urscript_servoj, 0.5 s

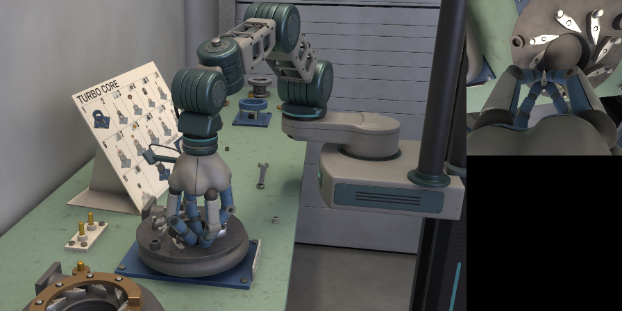R joints -1 -73 47 64 1 69 -143, 371 477 86, 0 0 -100, -81 -59 0, 15, tips 0 -17 156, 16 0 157, 0 17 157, -18 0 156. Torso joints 574. Base. Camera 160 1299 555, 17 -92 -35, -98 -19 1
servoj([-0.0093, -1.2689, 0.8246, 1.1138, 0.0092, 1.2025, -2.5037])
rq_move(232)
set_thumb([0.000, -0.017, 0.156])
set_index([0.016, 0.000, 0.157])
set_middle([0.000, 0.017, 0.157])
set_ring([-0.018, 0.000, 0.156])
set_torso([0.574])
set_base([0.000, 0.000, 0.0000])

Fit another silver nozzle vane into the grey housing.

servoj([-0.0086, -1.2701, 0.8219, 1.1148, 0.0098, 1.2041, -2.5038])
rq_move(222)
set_thumb([0.000, -0.020, 0.157])
set_index([0.019, 0.000, 0.157])
set_middle([0.000, 0.020, 0.157])
set_ring([-0.021, 0.000, 0.156])
set_base([0.000, 0.000, -0.0001])
